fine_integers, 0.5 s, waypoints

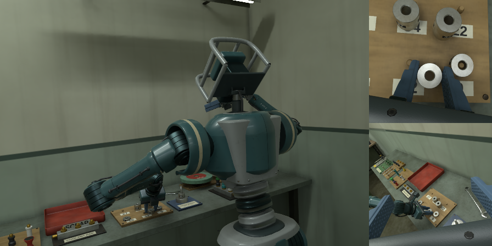R 411 -151 1333, 53 79 -32, 79 -59 -16, 110. L 452 180 882, 53 -9 -84, -19 -98 -1, 33. Base. Camera -689 662 1365, 85 -52 -7, -52 -85 -6
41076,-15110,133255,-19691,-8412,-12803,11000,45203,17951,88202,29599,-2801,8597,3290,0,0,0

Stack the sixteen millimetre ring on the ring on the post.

41073,-15107,133258,-19690,-8413,-12804,11000,45156,16835,95586,29299,-3842,8507,2361,-20,-10,0
